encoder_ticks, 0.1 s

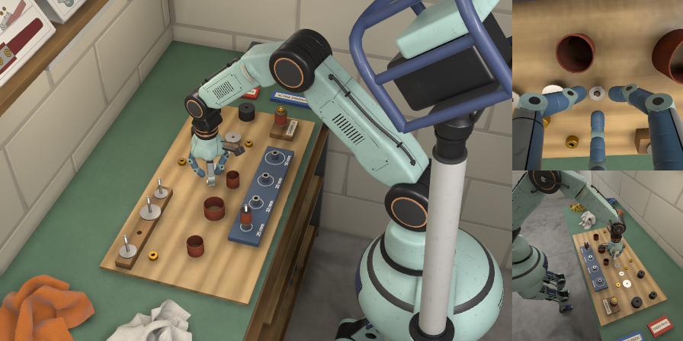R joints 18 40 89 3 44 -75, 517 -171 47, -1 0 -100, 57 82 0, 31, tips 0 -24 145, 20 12 145, -20 11 145. Torso joints 287. Base. Camera 47 1005 1268, 20 -69 -69, -96 -28 0
2249,2506,3061,2080,2553,1196,31,0,-24,145,20,12,145,-20,11,145,287,0,0,2048

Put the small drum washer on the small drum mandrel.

2248,2524,3060,2081,2535,1196,22,0,-22,145,18,10,144,-16,10,144,287,0,0,2048
